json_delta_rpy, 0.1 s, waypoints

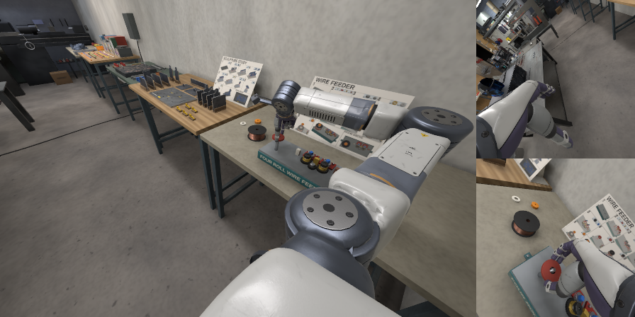R 318 -668 126, -1 1 -100, 23 -97 -1, 45, tips 16 16 124, 24 75 125, 6 76 125, -10 43 56, -22 42 51. L 515 366 574, 0 0 -100, -100 0 0, 96, tips 15 12 123, 21 -106 124, 4 -106 125, -13 -107 122, -28 -104 102. Base. Head -55 40. Camera 100 -69 506, 45 -63 -64, -81 -58 0

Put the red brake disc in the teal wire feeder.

{"right": {"position": {"x": 0.0, "y": -0.2, "z": -10.7}, "rotation": {"roll": -0.1, "pitch": -0.5, "yaw": 0.5}, "grip": 0.32, "thumb": {"thumb_x": 0.0, "thumb_y": 12.3, "thumb_z": -1.9}, "index": {"index_x": -1.2, "index_y": -5.9, "index_z": -0.8}, "middle": {"middle_x": 0.0, "middle_y": -6.0, "middle_z": -1.5}, "ring": {"ring_x": -0.1, "ring_y": 0.2, "ring_z": -0.1}, "little": {"little_x": 0.4, "little_y": 0.0, "little_z": -0.1}}, "left": {"position": {"x": -0.1, "y": 0.1, "z": -0.1}}, "base": {"forward": 0.0, "left": -0.1, "turn_left": 0.0}, "head": {"pan": 0.7, "tilt": -0.6}}
